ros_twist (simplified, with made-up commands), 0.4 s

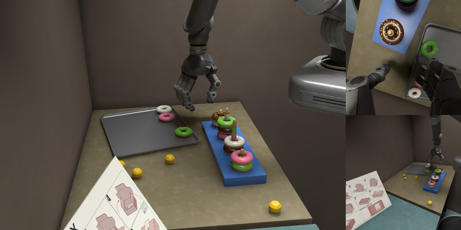R 522 47 101, 0 0 -100, 44 90 0, 70, tips 0 -47 175, 30 45 177, 0 46 178, -30 45 178. Camera -207 1144 629, 56 -72 -40, -80 -60 -3

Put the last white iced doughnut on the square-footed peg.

twist: {linear: {x: 0.224, y: -0.019, z: -0.028}, angular: {x: 0.01, y: -0.01, z: 0.07}}
gripper: {position: 0.071}
thumb: {thumb_x: 0.000, thumb_y: 0.000, thumb_z: 0.000}
index: {index_x: 0.000, index_y: 0.000, index_z: 0.000}
middle: {middle_x: 0.000, middle_y: 0.000, middle_z: 0.000}
ring: {ring_x: 0.000, ring_y: 0.000, ring_z: 0.000}
